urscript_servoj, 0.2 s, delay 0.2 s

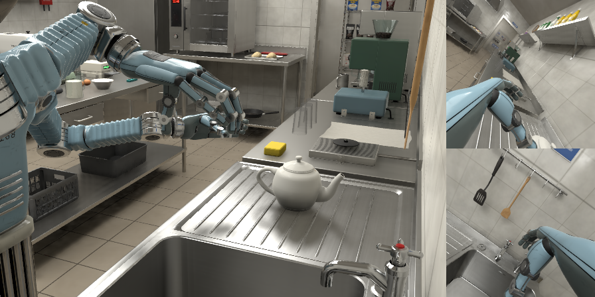R joints 99 34 -57 114 48 -103 89, 506 85 1253, 16 8 -98, 99 4 16, 108, tips 16 24 126, 25 155 128, 7 155 127, -11 156 122, -28 154 104. L joints -30 41 38 116 -3 -34 138, 362 641 1095, 98 -10 -16, -10 -100 1, 108, tips 16 -23 126, 25 -155 127, 6 -155 127, -11 -156 122, -28 -155 104. Torso joints 453. Camera 831 -616 1456, -35 88 -30, 93 38 2
servoj([1.7214, 0.5912, -0.9894, 1.9911, 0.8368, -1.8051, 1.5568]) # right
rq_move(0) # right
set_thumb([0.016, 0.024, 0.126]) # right
set_index([0.025, 0.155, 0.128]) # right
set_middle([0.007, 0.155, 0.127]) # right
set_ring([-0.011, 0.156, 0.122]) # right
set_little([-0.028, 0.154, 0.104]) # right
servoj([-0.5262, 0.7085, 0.6565, 2.0287, -0.0442, -0.5848, 2.4071]) # left
rq_move(0) # left
set_thumb([0.016, -0.023, 0.126]) # left
set_index([0.025, -0.155, 0.127]) # left
set_middle([0.006, -0.155, 0.127]) # left
set_ring([-0.011, -0.156, 0.122]) # left
set_little([-0.028, -0.155, 0.104]) # left
set_torso([0.453])

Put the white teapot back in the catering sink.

halt
